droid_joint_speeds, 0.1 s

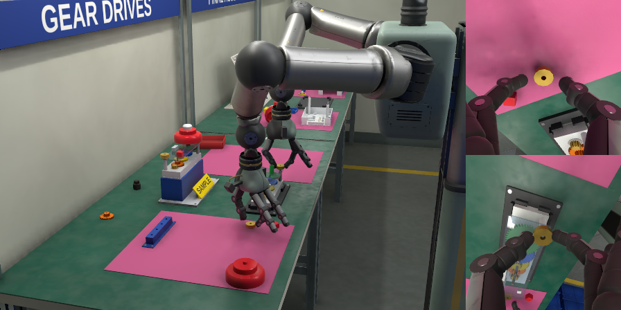R joints 107 22 -116 122 -65 3 -14, 405 -81 87, 0 0 -100, -93 -37 0, 20, tips 0 -20 145, 23 92 138, 0 17 147, -23 87 142. L joints 103 41 -125 120 -62 -4 -45, 429 208 28, 0 -1 -100, 87 -50 0, 38, tips 0 29 145, 23 -103 129, 0 -27 146, -23 -103 129. Torso joints 717. Base. Camera 115 1469 642, 26 -91 -32, -96 -27 -1

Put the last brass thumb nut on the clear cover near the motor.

[0.00, 0.00, 0.00, 0.00, 0.00, 0.00, 0.00, 0.96, 0.000, 0.000, 0.000, 0.000, 0.000, 0.000, 0.000, 0.000, 0.000, 0.000, 0.000, 0.000, -0.05, -0.02, -0.01, -0.02, 0.03, -0.04, 0.00, 0.70, 0.000, 0.000, 0.000, 0.000, 0.000, 0.000, 0.000, 0.000, 0.000, 0.000, 0.000, 0.000, 0.000, 0.000, 0.000, 0.00]
